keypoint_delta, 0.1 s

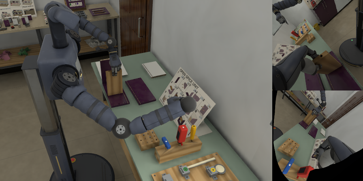R 193 898 934, 5 98 19, -33 -17 93, 0, tips 21 44 80, 18 47 124, 6 44 74, -10 40 66, -22 39 60. L -152 1016 1456, 1 100 -2, -28 2 96, 9, tips 15 -34 124, 22 -58 125, 6 -57 125, -10 -43 56, -22 -42 51. Base. Camera 2086, 0 63 78, 100 -1 0

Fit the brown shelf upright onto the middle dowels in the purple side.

R500500501502500495499499504t500500500i500500500m500500500r500500501l501500500 L495518501496499491491499508t508453470i497526487m498523486r500500500l501501501 B500500500
